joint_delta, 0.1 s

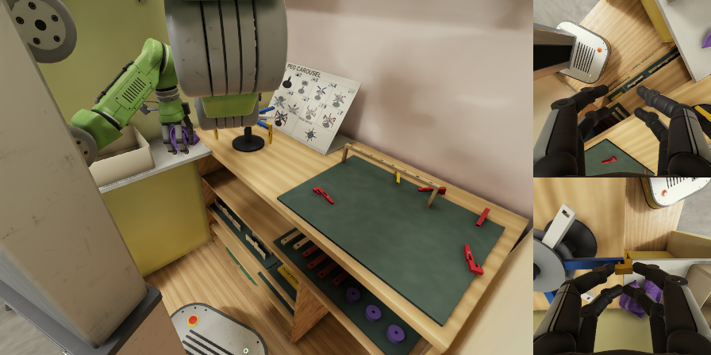R joints -38 50 18 37 141 125 19, 557 204 163, 1 11 -99, -92 40 3, 22, tips 18 -16 147, 18 22 147, -18 8 146, -18 -6 146. L joints -3 -61 89 90 114 159 -41, 338 172 157, 2 -5 -100, 91 41 0, 39, tips 18 27 147, 18 -27 146, -18 -27 147, -18 27 146. Torso joints 743. Base. Camera -183 -374 558, 72 35 -60, 44 -90 0

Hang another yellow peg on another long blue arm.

R500502491500508487508485t500503499i500496499m500497499r500503499 L500500500500500500500501t500501499i500500500m500500500r500500500 B500500500
